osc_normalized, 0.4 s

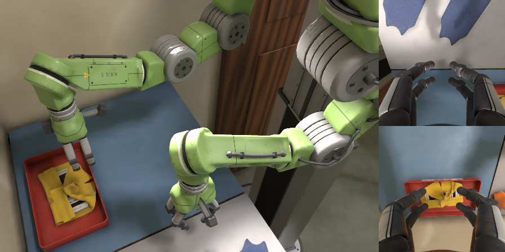R 564 -13 151, 1 0 -100, -16 99 0, 60, tips 18 -38 146, 18 38 147, -18 38 146, -18 -38 147. L 333 208 101, 0 0 -100, 99 14 0, 29, tips 19 22 146, 18 -22 147, -18 -22 147, -18 22 146. Base. Camera 443 539 820, -19 -63 -75, -96 28 1

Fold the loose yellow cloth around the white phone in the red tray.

[0.004, -0.023, -0.055, 0.000, 0.000, 0.000, 0.10, 0.000, 0.020, 0.000, 0.000, -0.021, 0.000, 0.000, -0.022, 0.000, 0.000, 0.022, 0.000, 0.003, 0.000, -0.001, 0.000, 0.000, 0.000, 0.55, 0.000, 0.000, 0.000, 0.000, 0.000, 0.000, 0.000, 0.000, 0.000, 0.000, 0.000, 0.000, 0.000, 0.000, 0.000]
